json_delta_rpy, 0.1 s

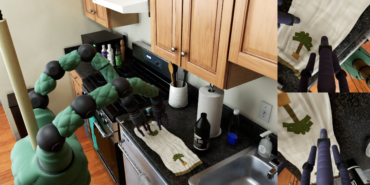R 694 -21 67, 17 -4 -98, 92 37 14, 43. L 576 -18 67, 33 -22 -92, -41 -91 7, 43. Camera -8 -1103 1027, 39 78 -49, 88 -48 -5

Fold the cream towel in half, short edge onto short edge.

{"right": {"position": {"x": -0.4, "y": -21.2, "z": 1.1}, "rotation": {"roll": -0.4, "pitch": 0.1, "yaw": -2.4}}, "left": {"position": {"x": -1.8, "y": -21.0, "z": 1.2}, "rotation": {"roll": -0.6, "pitch": 0.4, "yaw": -2.1}}}
